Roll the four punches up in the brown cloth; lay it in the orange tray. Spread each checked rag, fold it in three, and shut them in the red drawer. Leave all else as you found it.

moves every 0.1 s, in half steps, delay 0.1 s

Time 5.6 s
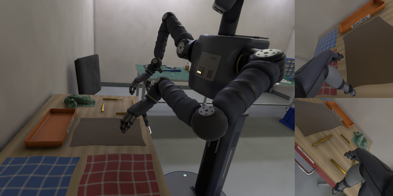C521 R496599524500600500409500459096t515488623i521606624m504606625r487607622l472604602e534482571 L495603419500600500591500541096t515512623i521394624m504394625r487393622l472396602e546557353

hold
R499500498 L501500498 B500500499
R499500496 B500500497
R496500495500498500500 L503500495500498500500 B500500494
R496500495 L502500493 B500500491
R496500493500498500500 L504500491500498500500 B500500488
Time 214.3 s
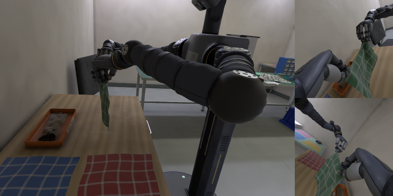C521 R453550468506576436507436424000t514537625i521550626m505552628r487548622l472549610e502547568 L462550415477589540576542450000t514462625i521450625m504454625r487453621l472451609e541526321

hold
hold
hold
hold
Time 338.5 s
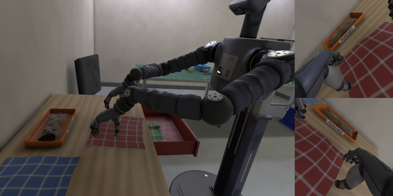C521 R464609472501600500401501484068t515505624i521588625m504588625r487589622l472591609e533561546 L464611414499600500600501493067t515494625i521412626m504412625r487412621l473410609e553551365

R495532476500504502500 L500520500
R496532484 L500520502
R498526492 L500522500
R500518496 L500518500
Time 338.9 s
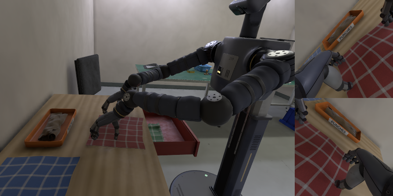C521 R463615467500600500401500487068t515505624i521588625m504588625r487589622l472591609e532564538 L464614413499600500600501493067t515494625i521412626m504412625r487412621l473410609e554552365

R500514500 L502514502
R500510500 L502508502
R500506500 L500506500
hold
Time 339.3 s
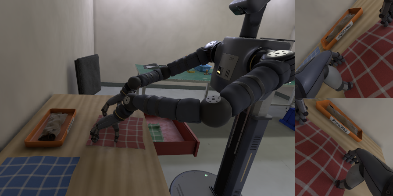C521 R463618467500600500401500486068t515505624i521588625m504588625r487589622l472591609e533566537 L464618413499600500600500493067t515494625i521412626m504412625r487412621l473410609e554553366

L500502500
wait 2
Rt500505500i500496500m500496500r500496500l500495501 Lt500496500i500504500m500504500r500505500l500503500
R502502500t500506500m500495500l500494501 Lm500505500l500504500
Ri500495500r500496500l500495500 Lt500496500i500504500r500505500l499503500
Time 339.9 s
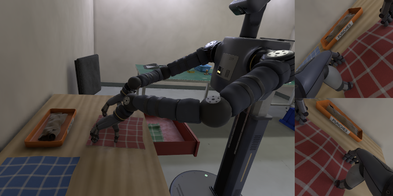C521 R463618467500600500401500486068t515505624i521588625m504588625r487589622l472591609e533566537 L464618413499600500600501493067t515494625i521412626m504412625r487412621l473410609e554554366

Rt500505500i500495500m500495500r500495500l500496500 Lt500496500i500505500m500505500r500505500l499499499
Rt500505500i500495500m500495500r500495500l500497500 Lt500496500m500505500r500505500
Ri500495500m500495500r500495500l500496500 Lt500496500i500505500m500505500r500505500l499497498
Rt500505500i500495500m500495500r500495500l500496500 Lt500496500i500505500m500505500r500505500l499492498
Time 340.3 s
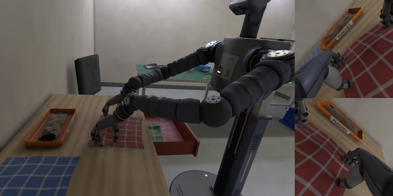C521 R463618467500600500401500486055t515511624i521581625m504582625r487582622l473583609e533566537 L464618413499600500600501493056t515489625i521418626m504419625r487419621l473417611e554554366

Ri500495500m500495500r500495500 Lt500496500i500505500m500505500r500505500
Rt500504500i500495500m500495500r500495500l500496500 Lt500496500i500505500m500505500r500505500
Rt500504500i500495500m500496500r500495500l500496500 Lt500496500i500505500m500505500r500505500
Rt500504500i500494500m500496500r500494500l500496500 Lt500495500i500506500m500505500r500505500
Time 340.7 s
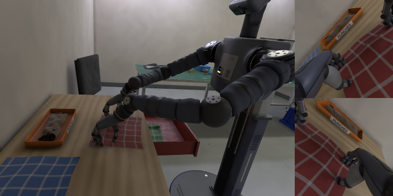C521 R463618467500600500401500486046t515515624i521576626m504576625r487576622l473579609e533566537 L464618413499600500600501493046t515485625i521423626m504425625r487425621l472410609e554554366

Rt500504500i500494500m500496500r500494500l500496500 Li500506500m500505500r500505500
Rt500505500i500494500m500496500r500494500l500496500 Lt500496500i500506500m500505500r500505500
Ri500494500m500496500r500494500l500496500 Lt500496500i499506500m500505500r500505500
Rt500505500i500494500m500496500r500494500l500496500 Lt500495500i499506500m500505500r500505500
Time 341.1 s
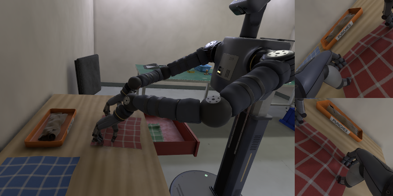C521 R463618467500600500401500486037t515519624i521570626m504571625r488569622l473573609e533566537 L464618413499600500600501493035t515481625i522429626m504431625r487431621l472410609e554554366

Rt500505500i499494499m500496500r500494500l500495500 Lt500495500i500507500m500505500r500505500
Rt500505500i499493499m500496500r500494500l500495500 Lt500495500i500507500m500505500r500505500
Rt500505500i500494500m500496500r500494500l500495500 Lt500495500i500507499m500505500r500505500
Rt500506500m500496500r500494500l500495500 Lt500495500i500507499m500505500r500505500
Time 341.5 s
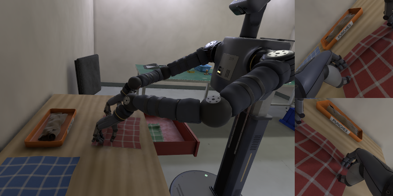C521 R463618467500600500401500486026t515523625i521563625m504566625r487562622l473568609e533566537 L464618413499600500600501493024t515476625i521436626m504437625r487437621l472410609e554554366

Rt500506500i500496500m500496500r500494500l500495500 Lt500494500i500507500m500505500r500505500
Rt500506500i500494500m500496500r500494499l500494500 Lt500494500i500505500m500505500r500505500
R498502500t500506500i500494500m500496500r500494499l500494500 Lt500494500i500506500m500505500r500505500
Rt500507500i500494500m500496501r500494500l500494500 Lt500494499i500507499m500505500r500505500
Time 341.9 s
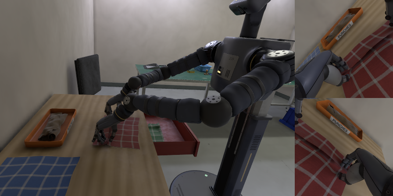C521 R463618467500600500401500486016t515529625i521557626m504561625r487554622l473561610e533566537 L464618413499600500600501493012t515470625i521443626m504443625r488443622l472410609e554554366

Rt500507499i500493499m500496500r500495500l500494500 Lt500494499i500507499m500505500r500505500
Rt500507500i500494499m500495500r500496500l500494500 Lt500494500i500506499m500505500r500505500
Rt500507499i500494498m500494499l500494500 Li500505499m500506500r500505500
Rt500507499i499497499l500495500 Lt500494499
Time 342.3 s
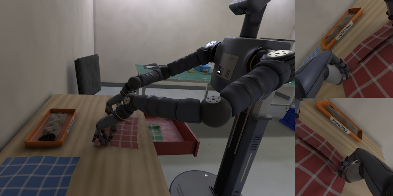C521 R463618467500600500401500486005t515534625i522551626m504556625r487548622l473554610e533566537 L464618413499600500600501493002t515466625i522449626m504448626r488450622l472410609e554554366

Rt500504499i499499500m500495500 Lt500492499
Rm500495500 Lt500495499i499501500
Rm500494499 Lt501490497i499503499m500504498
Rt500507498i500496499m500498499 Lt501484494i499507497m500507496
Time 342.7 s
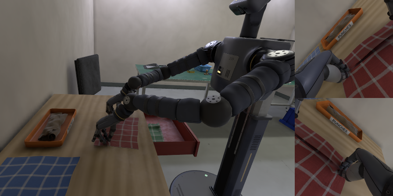C521 R463618467499600500401499486002t515534625i521551626m504552626r487547622l473549610e533566537 L464618413499600500600501493000t515464626i522452625m504450627r488453622l472410609e554554366

Rt501513496i500493497m500498498 L500504498t502481493i499508496m501508496
Rt501519494i499491496m500497497 Li499508497
Rt502519494i499490496m500495498 Lm501507497
hold
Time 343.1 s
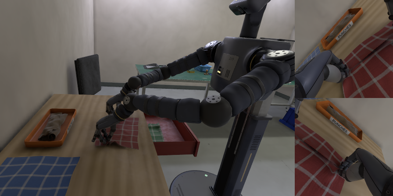C521 R463618467499600500401499486000t515536625i522551626m504552626r487547622l473549610e533566537 L464618413499600500600501493000t515461624i521454624m504450626r488453622l472410609e554554366

hold
hold
R502500502500500502500m501495497 L500498500500500502500
R502494502500500504500 L502492500502500504500
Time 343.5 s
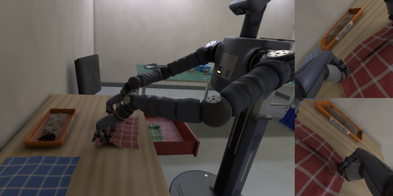C521 R463617467499600500401499486000t515537625i522551626m504552626r487547622l473549610e533566537 L464618413499600500600501493000t515461624i521454624m503451626r488453622l472410609e554554366

R504490502500500504500 L504488500502500504500
R504484500500500504500 L504484498500500504500
R506482500500500504500 L506482498500500504500
R508482500500500504500 L508482500500500504500
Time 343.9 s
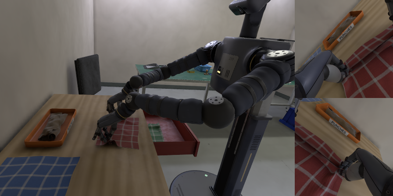C521 R463615467496600500401496486000t516537625i522551626m504552626r487547622l473549610e534566539 L465615413496600500600504493000t515461624i521454624m503451627r488453622l472410609e555553364

R510484500500500504500e500492512 L510482500500500504500
R510484500500500504500 L508484498500500504500
R506488502 L506490500
R502496500
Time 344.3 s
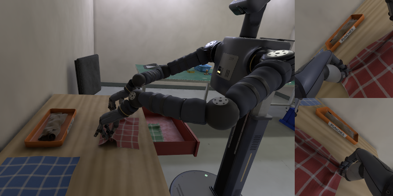C521 R465612467493600499401493486000t516537625i522551626m504552626r487547622l473549610e534565541 L467611413493600500599507493000t515461624i521454624m503451627r488453622l472410609e557553361

hold
hold
hold
R494508500500500498500 L494508500500500498500
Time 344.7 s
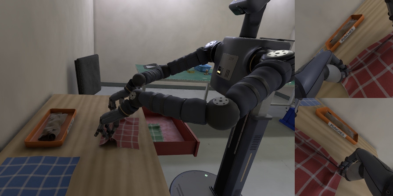C521 R465612467493600499401493487000t516537625i522551626m504552626r487547622l473549610e534564541 L467611413493600500599507493000t515461624i521454624m503451627r488453622l472410609e557552361

R490518500500500494500 L490516500500500494500
R488520500500500492500 L490520500500500492500
R490518500500500494500 L490518500500500494500
R494514500500500496500 L494514500
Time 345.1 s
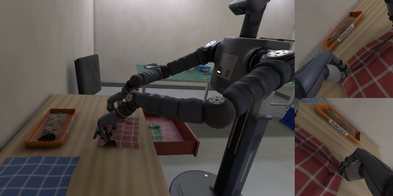C521 R463615467498600499401498487000t516537625i522551626m504552626r487547622l473549610e533565539 L465615413497600500600503493000t515461624i521454624m503451627r488453622l472410609e555553363

R500516502 L498512500498500498500
R500512502 L498512500
R498510500 L498514500
R498508500
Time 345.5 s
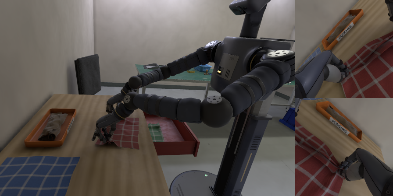C521 R463617467499600499401499486000t516537625i523552626m504552626r487547622l473549610e533565538 L464616413498600500600502493000t515461624i521454624m503450627r488453622l472410609e554553366

R500506500502500498500
L502510500500500498500
R498506502
hold
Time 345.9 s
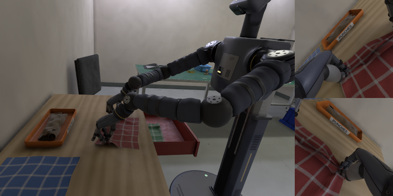C521 R463617467499600500401499486000t516538625i523552626m504552626r487547622l473549610e533565537 L464617413499600500600501493000t515460624i521454624m503450627r488453622l472410609e554554366

Rm500495498 Lt502485495i499506497m501507496l500501500
Rt500506498i499500500m500504500r499509502l498508502 Lt501496498i500496501m500497498r500496500
Rt499486500i500519502m500518501r498525503l497522503 Lt500516501i501478503m500481500r498474502l500501500
Rt499472500i499528501m500530501r499531501l498532501 L502510498t501526501i500462502m501470499r499463501l500501500
Rt500470500i499530499m500524500r500528499l502530498 Lt500534501i500470500m502468499r500468500
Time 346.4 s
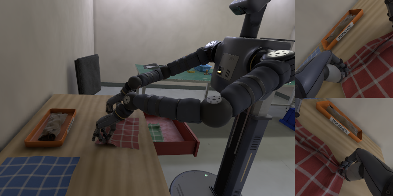C521 R463618467500600500401500486004t515538624i522555627m504557626r486556624l471557612e533565537 L464617413499600500600501493000t515461624i522448626m503444627r487446622l472411609e554554366

R500504500i498526497r502516498 Lt500526499i498480498m501480498r500484499
R500504500i498518496m500510498r502509498 Lt500517498i498490498m501488498r501494498
Ri499511496m500509498r501504499l500504499 L500502502t500510498i499496499m500497499r501498499
Ri501500500m500509499 Lm500501500
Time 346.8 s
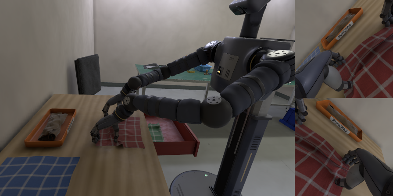C521 R463618467499600500401499486061t515509624i520588625m504581625r487584622l473587610e533565537 L464618413499600500600501493065t515494624i521415626m504414625r487415622l472412609e554554366

Ri501495501 Lt500498500
Ri501494502m500499500l500501499 Lt500495501
Rt499501500m500497501 Lt500494501i500501500
Ri500498501m500496501 Lt500495501
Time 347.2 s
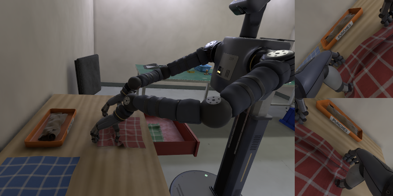C521 R463618467500600500401500486066t515508624i521588624m504590624r488586622l472589609e533565537 L464618413499600500600501493068t515497623i521414625m504414625r488414622l472412609e554554366

hold
Rl499502499 Lt500496500
R500502500 Lt500497500
Rm500499500
L500502500
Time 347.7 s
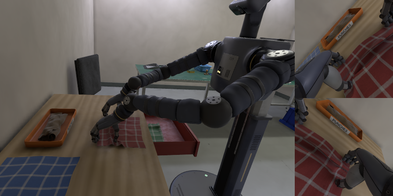C521 R463618467499600500401499486062t515509624i521585625m504586625r488586622l473585610e533565537 L464618413499600500600501493061t515491624i521415625m504414625r488414622l472412609e554554366

hold
Rm500499500
hold
hold
Lt500500501
hold
Rm500499500
hold
hold
Lt500501499
hold
hold
Rt501499500
Rm500499501
Lt500501500
hold
hold
Rm500499500
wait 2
L500494500t500507500i500495500m500496500r500495500l500497499
L500486500t500508500
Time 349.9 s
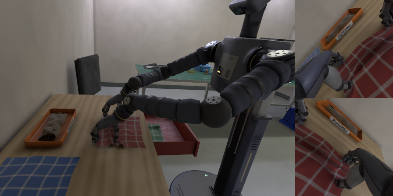C521 R463618467499600500401499486062t515508624i521585626m504585626r488586622l473585610e533565537 L464618413499600500600501493061t515491624i521415625m504414625r488414622l472412609e554554366

L502484500t500506500e498488492
L506490500t500501500r500499500
R502502500 L516494498500496500500t500498500
Rm500500499 L522496497500492498500
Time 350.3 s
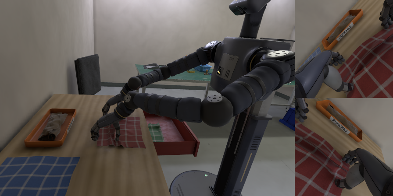C521 R463618467499600500401499486062t515508624i521585626m504585626r488586622l473585610e533566537 L465616413499600500600501493073t515498624i521410625m504411625r488410622l472409608e554552365

R502502500500500498500 L518498498
R502502500 L510502500
L504506500
Rm500500501 L502510500
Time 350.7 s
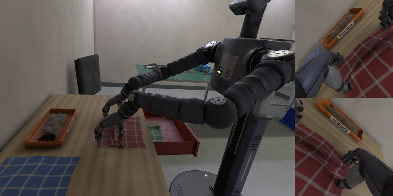C521 R463618467500600500401500486062t515508624i521585625m504585625r488586622l473585610e533566537 L469615413500600500600500496071t515496624i521410625m504411625r488410622l472409608e556553362

L500514500
L500516500
hold
L500504500500498500500
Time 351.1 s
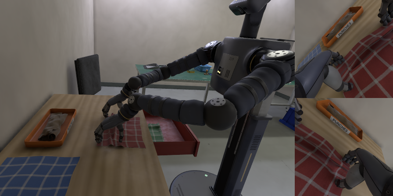C521 R463618467500600500401500486062t515508624i521585625m504585625r488586622l473585610e533566537 L469618413500600500600500496071t515496624i521410625m504411625r488410622l472409608e556554363

Rm500501500
hold
Rt500496500i500504500m500505500r500504500l499506498 Lt500503500i500497500m499495500r500497500l500497499
Rt500488500i500513500m500515500r500512500l499512496 Lt500512500i500488500m499485500r500488500l500490496
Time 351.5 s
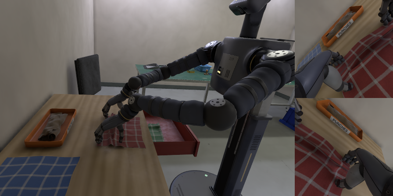C521 R463618467500600500401500486062t515508624i521585626m504585625r488586622l473585610e533566537 L469618413500600500600500497071t515496624i521410625m504411625r488409622l472409608e556554363

Rt500483499i500520498m500525499r500518500l499517493 Lt500515499i500485499m499479500r500488500l500488495
Rt500484499i500519497m500526498 Lm500479499l500490495
Ri500510498m500519497r500508500 Lm500486498r500493500
Ri500503500m500510498r500504500l499505497
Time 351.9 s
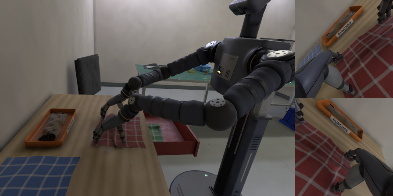C521 R463618467500600500401500486096t515492624i521604624m504608625r487603622l472599605e533566537 L469618413500600500600500497096t515510624i521395624m503391625r488398622l472397603e556554363

Ri500498501m500496501 Lt500501500m500501500r500497500
Rm500491503 Lm501507501
Rm500490502 Lm501508502
Lm500506501
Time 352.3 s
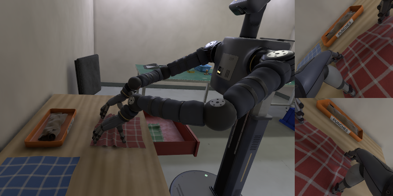C521 R463618467500600500401500486096t515488623i521606624m504612624r487607622l472601604e533566537 L469618413500600500600500497096t515512623i521394624m504387624r487393622l472398603e556554363

Rm500496500 Lm500504501
Rm500497501 Lm500504501
hold
hold
Lm500502500
Lm500502500
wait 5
Rm501498500
Lm500501500
hold
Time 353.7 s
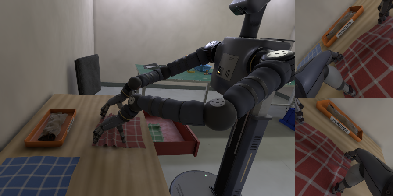C521 R463618467500600500401500486096t515488623i521606624m505606625r487607622l472601604e533566537 L469618413500600500600500497096t515512623i521394624m504394626r487393622l472397603e556554363

hold
hold
Rm500499500
Lm500500501
hold
Rm499499501
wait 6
Lm499500499
hold
Rm500500499
hold
L500500500
Lm500500501
Rm500500501 Lm501500501
hold
hold
hold
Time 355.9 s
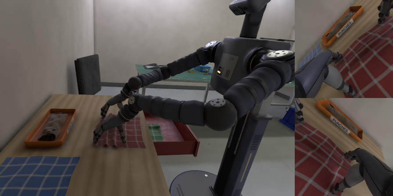C521 R463618467500600500401500486096t515488623i521606624m504607625r487607622l472601604e533566537 L469618413500600500600500497096t515512623i521394624m504394625r487393622l472397603e556554363

hold
hold
hold
Rm500501500
hold
hold
hold
hold
hold
hold
hold
hold
Lm500501499
hold
hold
hold
Lm500500501
hold
Lm500500501
hold
hold
hold
Rm500499500
Lm500499500
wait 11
Rm501499500
hold
Lm501500500
hold
hold
Rm500500501
hold
hold
Rm500499500 Lm499500500
hold
hold
Rm499500500
Lm500501500
R498502500 L498502500
R492502500 L494500500
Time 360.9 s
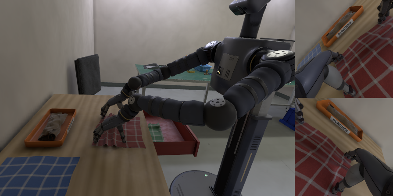C521 R463618467500600500401500486096t515488623i521606624m504606625r487607622l472601604e533566537 L469618413500600500600500497096t515512623i521394624m504394625r487393622l472397603e556554363

R486502500 L490500500
R484502500 L488502500
R484502500500500498500 L488500500
R484502498 L488500500m500499500
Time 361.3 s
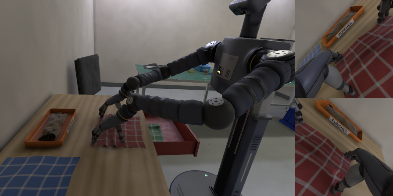C521 R461618467500600500401500486096t515488623i521606624m503606625r487607622l472601604e532565536 L467618413500600500600500497096t515512623i521394624m504394625r487393622l472397603e555554364

R484502498m501500500 L488502500
R484502500 L488502500
R484502500 L488500498
R484502498 L488500500
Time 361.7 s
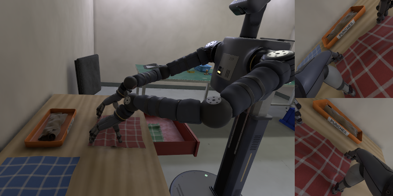C521 R457618467500600500401500487096t515488623i521606624m504606625r487607622l472601604e531564534 L465618413500600500600500497096t515512623i521394624m504394625r487393622l472397603e554554366

R484502498 L488500500
R484502500 L488500500500500498500
R486502500 L490500498
Rm500501501
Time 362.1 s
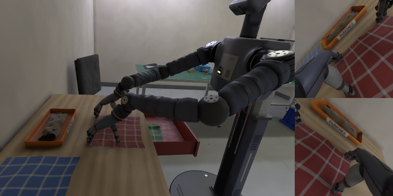C521 R454618466500600500401500486096t515488623i521606624m504606625r487607622l472601604e530564531 L462618412501600500600499497096t515512623i521394624m504394625r487393622l472397603e553554368

R498502500
Rm499502500
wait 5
Rm500499500
hold
hold
Rm500499501
Lm500499501
Rm500498501
hold
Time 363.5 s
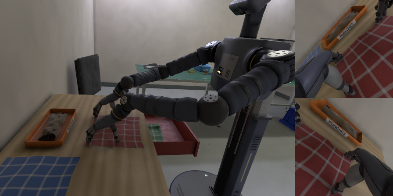C521 R453618466500600500401500486096t515488623i521606624m504607625r487607622l472601604e530564531 L462618412501600500600499497096t515512623i521394624m504393625r487393622l472397603e552554368

hold
Rl500503498
Lm500501499
hold
hold
Rm500498500
hold
hold
Rm500498500
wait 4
Rm500498501 Lm500501501
hold
hold
R500492500t500503501i500497501m500495501r500497500l499496502 L500492500t500492501i500506501m500504500r500503500l500503502
R500484500t500511501i500488501m500487500r500488500l499489505 L500484500t500484501i500516501m500512499r500512500l500510505
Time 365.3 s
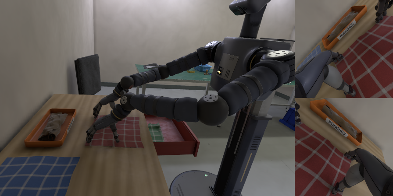C521 R453618466500600500401500486096t515488623i521606624m504606625r487607622l473601604e530564531 L462618412501600500600499497096t515512623i521395624m504394626r487393622l472397603e552554368

R500482500t500511501i500488501l500488505 L500484500t500485501i500515501m500511500
Rt500513500i500489499m500489499r500490499l500489502 L500490500t500487500i500512500m500512500r500511500l500510504
R502496500500498500500t500511500i500490500m500488500r500489500l500495501 Lt500489500i500510500m500512500r500511500l500511502
R504498500t500512500i500489500m500488500r500489500l500497500 L498498500500500502500t500493500i500505500m500512500r500511500
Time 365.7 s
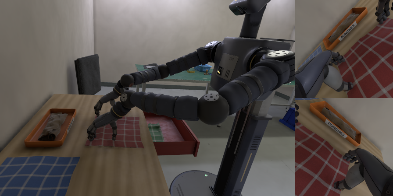C521 R453615466500600500401501486074t515502624i521591625m504592625r487593622l473585610e530563531 L462615412501600500600499497069t515494624i521412625m504408625r488407622l472409608e552553368

R506500500500496500500t500505500i500497500m500498500l500501500 L498500502500498502500t500495500i500505500m500505500r500509500l500505500
R508500500498494502500i500499500m500498500r500498500l500499500e500496512 Lt501500500i501500500
R508500500498494502500t500501500i500499500m500499500r500497500 Lt500496500i500503500m500499500
R508498500500496502500t500507500i500495500m500496500 L498500500500498502500t500499500i500501500m500503500
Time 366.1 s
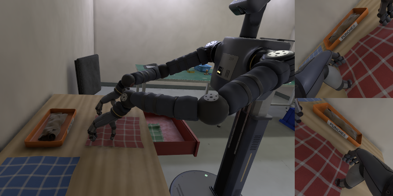C521 R454615466500600500401500483061t515509624i521585625m504585625r487584622l473585610e530562533 L462615413500600500600500498057t515488624i521417625m504416625r488417622l472416609e552553368

R508500498500496500500t500501500i500499500m500499500 Lt500496500i500503500m500502500
R504500500t500507500i500497500m500498500 Lt500501500i500501500m500503500
R502500500500498500500t500499500i500499500m500499500
Ri500499500 Li500499500
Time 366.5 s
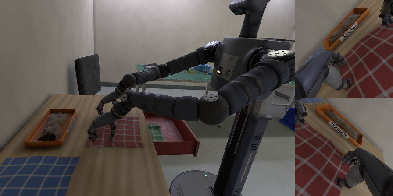C521 R456615466499600500402499481053t515514625i521581626m504582625r487582622l473584610e530562535 L461615413499600500600501499052t515486624i521419625m504418625r488417622l472416609e552553368

R502502500 L500502502
R500504500 L500504500
R500506500 L500506500
R500506500 L500506500
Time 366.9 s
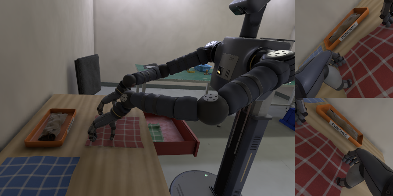C521 R456616466499600500402499480054t515512624i521581625m504581625r487582622l473584610e530563535 L461616413499600500600501499054t515487624i521419625m504419625r488417622l472416609e552553368

R500506500 L500506500
R500506500 L500506500
R500508500 L500508500
R500508500 L500508500e498498502
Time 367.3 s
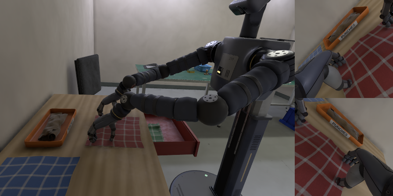C521 R456617466499600500402499480054t515512624i521581625m504581625r487582622l473584610e531563534 L461617413499600500600501499054t515487624i521419625m504419625r488417622l472416609e552554369

Le498496500
R502502500 L500500500
hold
R500502500
Rt500504500i500496500m500496500r500496500l500497500 Lt500496500i500504500m500504500r500504500l500505500
Rt500512500i500488500m500488500r500488500l500490500 Lt500488500i500512500m500512500r500512500l500513500
